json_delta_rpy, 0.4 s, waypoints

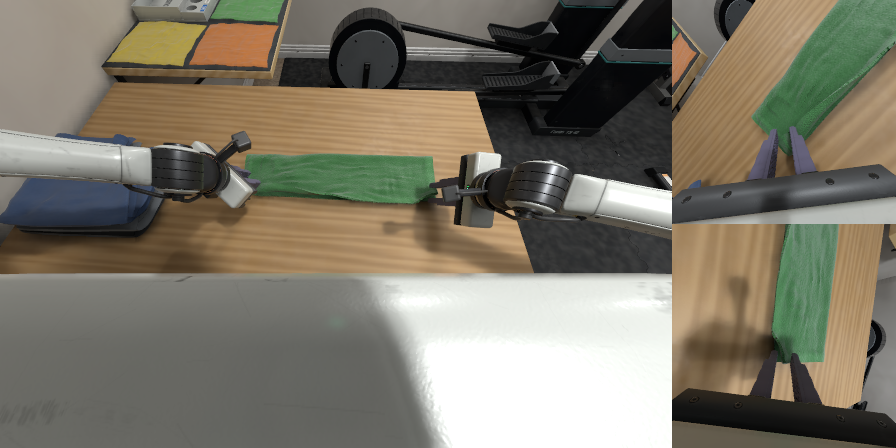R 467 -237 831, 53 13 -84, 85 -7 53, 24. L 505 209 833, 56 -5 -83, -59 -72 -36, 22. Base. Head 0 63. Camera 133 0 1325, 45 0 -89, 0 -100 0

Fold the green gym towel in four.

{"right": {"position": {"x": -13.5, "y": 0.2, "z": 3.7}, "rotation": {"roll": 0.5, "pitch": 2.8, "yaw": 0.0}}, "left": {"position": {"x": -19.1, "y": 2.6, "z": 0.1}, "rotation": {"roll": 0.4, "pitch": 2.6, "yaw": 0.1}}, "head": {"pan": 0.0, "tilt": -0.1}}
